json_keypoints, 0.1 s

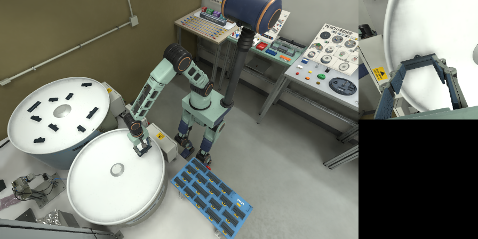R 490 -46 59, 0 -1 -100, 100 1 0, 66. Base. Camera 657 446 1011, -40 -41 -82, -70 72 -3
{"arm": {"points": [490.1, -45.6, 178.9, 446.5, -46.7, 59.1, 532.8, -46.1, 58.7]}, "base": [0.0, 0.0, 0.000]}

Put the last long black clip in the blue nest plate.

{"arm": {"points": [490.0, -48.4, 171.9, 426.4, -49.7, 52.2, 552.7, -48.8, 51.7]}}
